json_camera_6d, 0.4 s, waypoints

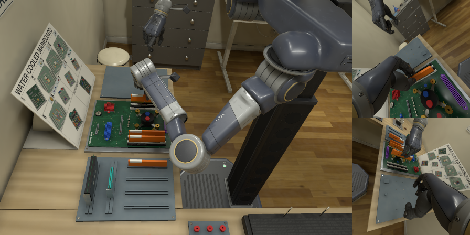R -91 -302 1203, -10 69 72, -44 61 -65, 32, tips 15 15 109, 16 80 109, 6 44 74, -10 40 66, -21 39 60. L -111 -84 1071, -10 67 73, 6 74 -67, 0, tips 15 -40 123, 24 -54 125, 6 -54 125, -10 -43 56, -22 -42 51. Base. Camera 825, 10 -69 -72
{"right": {"position": [-0.091, -0.302, 1.203], "rotation": [0.890, 0.386, -0.242, -0.443, 0.612, -0.655], "gripper": 0.032, "thumb": [0.015, 0.015, 0.109], "index": [0.016, 0.080, 0.109], "middle": [0.006, 0.044, 0.074], "ring": [-0.010, 0.040, 0.066], "little": [-0.021, 0.039, 0.060]}, "left": {"position": [-0.111, -0.084, 1.071], "rotation": [0.994, 0.026, 0.110, 0.055, 0.739, -0.671], "gripper": 0.000, "thumb": [0.015, -0.040, 0.123], "index": [0.024, -0.054, 0.125], "middle": [0.006, -0.054, 0.125], "ring": [-0.010, -0.043, 0.056], "little": [-0.022, -0.042, 0.051]}, "base": [0.000, 0.000, 0.000]}

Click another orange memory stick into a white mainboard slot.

{"right": {"position": [-0.091, -0.302, 1.203], "rotation": [0.890, 0.386, -0.242, -0.443, 0.612, -0.655], "gripper": 0.032, "thumb": [0.015, 0.015, 0.109], "index": [0.016, 0.080, 0.109], "middle": [0.006, 0.044, 0.074], "ring": [-0.010, 0.040, 0.066], "little": [-0.021, 0.039, 0.060]}, "left": {"position": [-0.116, -0.080, 1.102], "rotation": [0.993, 0.029, 0.114, 0.055, 0.743, -0.667], "gripper": 0.000, "thumb": [0.024, -0.088, 0.087], "index": [0.016, -0.024, 0.107], "middle": [0.004, -0.028, 0.107], "ring": [-0.010, -0.043, 0.056], "little": [-0.022, -0.042, 0.051]}, "base": [0.000, 0.000, 0.000]}
